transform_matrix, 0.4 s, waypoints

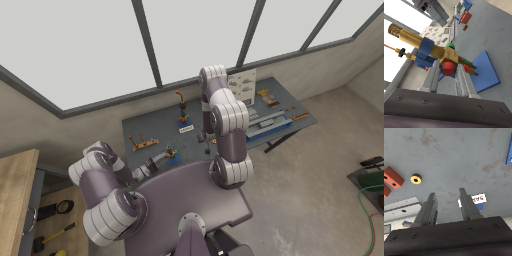R 327 -228 932, 29 -4 -95, 14 99 0, 45. L 317 44 896, 31 -95 -10, -35 -2 -94, 33. Base. Camera 6 -25 1726, 47 -18 -86, -36 -93 0
right matrix: -0.946 0.135 0.294 0.327 0.129 0.991 -0.041 -0.228 -0.297 -0.001 -0.955 0.932; gripper: 0.045
left matrix: -0.885 -0.349 0.308 0.317 -0.323 -0.015 -0.946 0.044 0.335 -0.937 -0.099 0.896; gripper: 0.033
base: 0.000 0.000 0.000

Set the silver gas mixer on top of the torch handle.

right matrix: -0.946 0.135 0.294 0.327 0.129 0.991 -0.042 -0.227 -0.297 -0.002 -0.955 0.932
left matrix: -0.885 -0.349 0.308 0.316 -0.323 -0.016 -0.946 0.046 0.335 -0.937 -0.098 0.896; gripper: 0.045
